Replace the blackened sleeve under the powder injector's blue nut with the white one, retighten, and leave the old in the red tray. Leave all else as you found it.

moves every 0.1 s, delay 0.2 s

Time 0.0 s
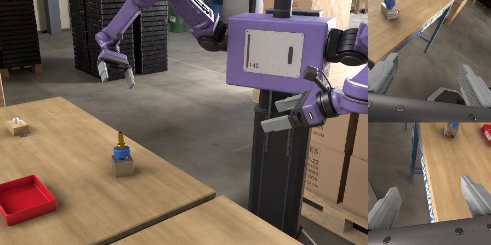C521 R443593587528556422423464447094e483511595 L553586485426542552549480585094e650527507

hold
R500497500 L500497500
R500490500e500490500 L500490500e500491500
R500481500e500481500 L500481500e500481500
R500476500e499475500 L500476500e500475500
R500478501e499477500 L501478500e500476500
R500485500e499484500 L500485500e500484500
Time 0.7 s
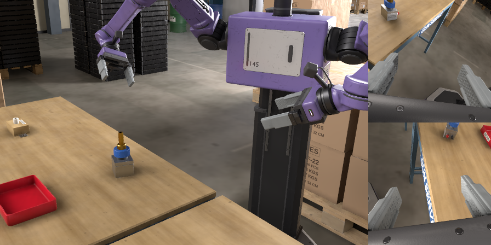C521 R443589587528556422423464447094e483506595 L553582484426542552549480585094e650522507

Re500492500
hold
hold
hold
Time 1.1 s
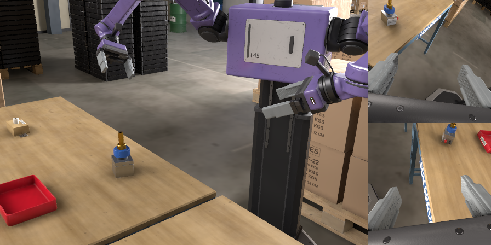C521 R443585587528556422423464447094e483502595 L553577485426542552549480585094e650518507

hold
B504500495
B514500484
B527499469
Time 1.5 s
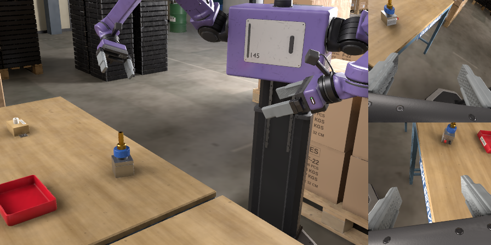C521 R443584587528556422423464447094e483502595 L553577485426542552549480585094e650518507

R497502498 B539498455
R496503498 L495503497 B549498444
R497502500 B557497437
L498500501 B562496430
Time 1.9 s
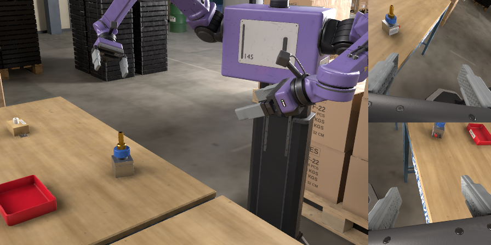C521 R432584592518556419417464457094e473502595 L529577477433542561559480578094e628518486

B564496427
B564496429
B560496433
R500500501 B554497439
